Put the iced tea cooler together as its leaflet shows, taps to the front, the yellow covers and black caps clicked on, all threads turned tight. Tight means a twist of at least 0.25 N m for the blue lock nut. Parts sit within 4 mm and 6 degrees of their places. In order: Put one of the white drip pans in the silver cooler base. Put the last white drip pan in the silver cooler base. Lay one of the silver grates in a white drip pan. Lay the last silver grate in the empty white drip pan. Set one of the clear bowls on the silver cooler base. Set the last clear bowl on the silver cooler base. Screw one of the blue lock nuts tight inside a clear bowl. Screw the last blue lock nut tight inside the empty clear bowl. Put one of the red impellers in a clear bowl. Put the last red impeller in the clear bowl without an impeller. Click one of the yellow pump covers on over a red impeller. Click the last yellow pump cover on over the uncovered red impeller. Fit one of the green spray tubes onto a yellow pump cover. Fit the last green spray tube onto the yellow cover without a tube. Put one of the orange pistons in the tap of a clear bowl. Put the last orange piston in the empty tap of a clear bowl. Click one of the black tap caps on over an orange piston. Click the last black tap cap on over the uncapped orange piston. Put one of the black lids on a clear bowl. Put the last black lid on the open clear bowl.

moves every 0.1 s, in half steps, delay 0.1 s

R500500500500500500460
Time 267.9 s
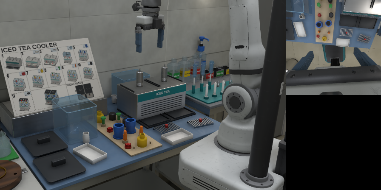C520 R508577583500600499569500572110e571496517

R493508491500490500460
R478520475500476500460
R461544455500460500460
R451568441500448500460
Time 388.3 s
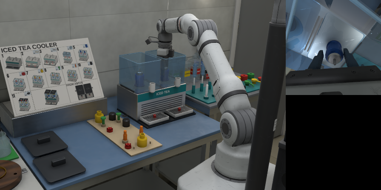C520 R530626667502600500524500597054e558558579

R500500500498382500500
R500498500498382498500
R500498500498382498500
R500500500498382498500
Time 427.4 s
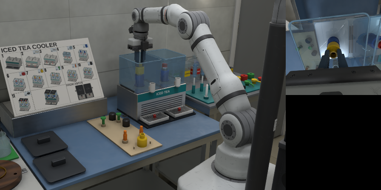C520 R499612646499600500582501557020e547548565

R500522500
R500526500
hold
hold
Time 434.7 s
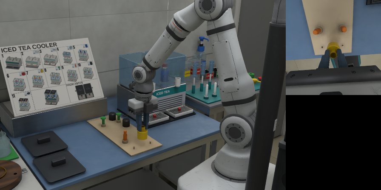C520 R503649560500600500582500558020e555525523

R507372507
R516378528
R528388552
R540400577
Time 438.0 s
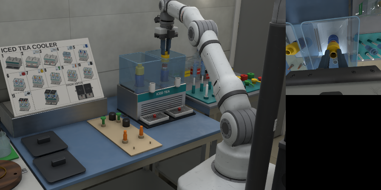C520 R530603668499600500582500557020e559558580

R498534500
R500528498
R502524500
R502520500
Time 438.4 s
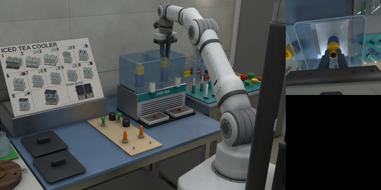C520 R530609668500600501582499557020e559557579

R500518500
R500516500
R500516500
R500520500
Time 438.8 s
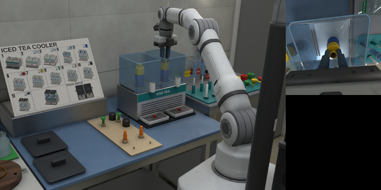C520 R530612668500600502582499557020e559556578

R500524500498500500500
hold
R500524502
hold
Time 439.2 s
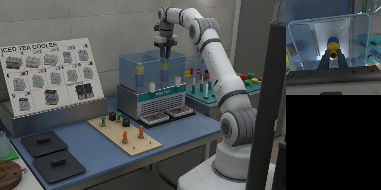C520 R530612668499600502582499557020e559556578

hold
R500512500
R500504500
R500498500
R500494500
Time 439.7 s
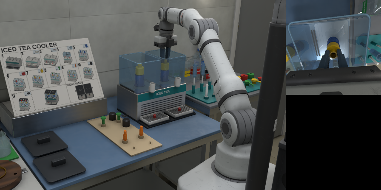C520 R530612668500600501582500557020e559556579

R500492500
hold
hold
R500498500
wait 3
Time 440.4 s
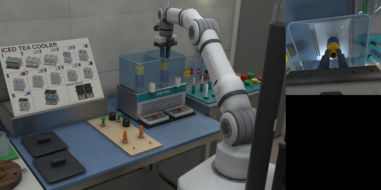C520 R530612668500600501582500557020e559557579

R500500500
hold
hold
hold
R500500500500500500510
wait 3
R500492500
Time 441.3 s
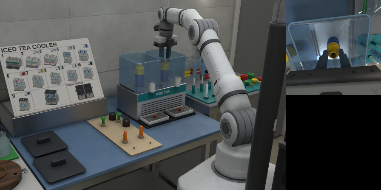C520 R530612668500600501582500557030e559557579

R500466500
R500438498
R497418496
R492414489500500500506
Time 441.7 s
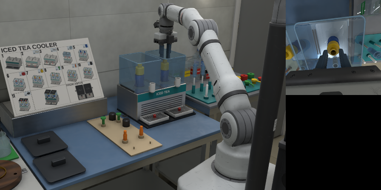C520 R530606668500600501582500557030e559557579

R473426472
R452442451
R428458428
R417472415
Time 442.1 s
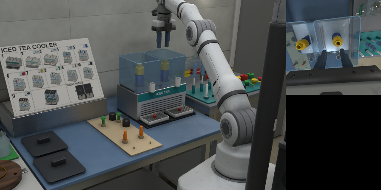C520 R525592663500600501582500557036e556557578

R411488408
R409498406498500500500
R409508406
R409516408
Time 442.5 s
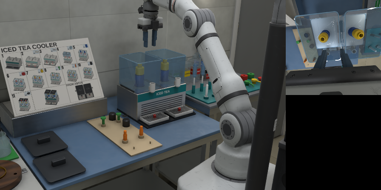C520 R508588645500600501582499557036e551545564

R410526410
R412534412
R414546414498500500500
R421554419
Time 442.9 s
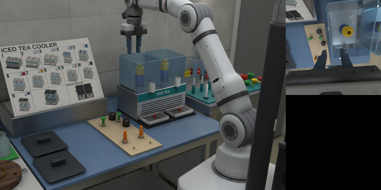C520 R490593627500600500582499557036e546539553

R438566437
R457576458
R479594479
R493610493
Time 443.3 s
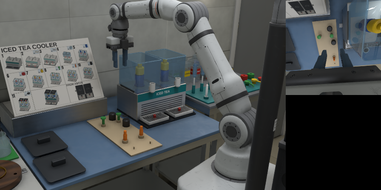C520 R477606614501600500582500557036e541538547

R498622500
R500626502
R500626500
R500618500
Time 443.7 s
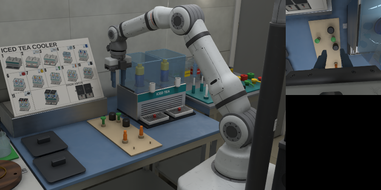C520 R476629613500600500582500557036e538542550

R500596500
R500568500
R500536500
hold
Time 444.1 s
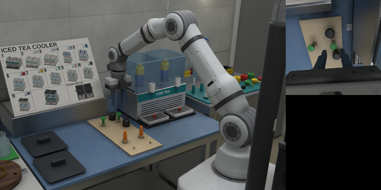C520 R476649613500600500582500557036e534547554

hold
hold
R500502500
R502516500
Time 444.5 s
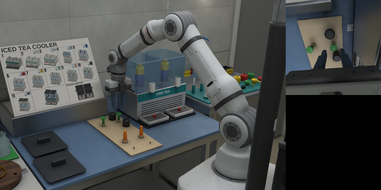C520 R476651613500600500582500557036e534548554

R502532500500498500500
R502540500
R500540500
R500534500
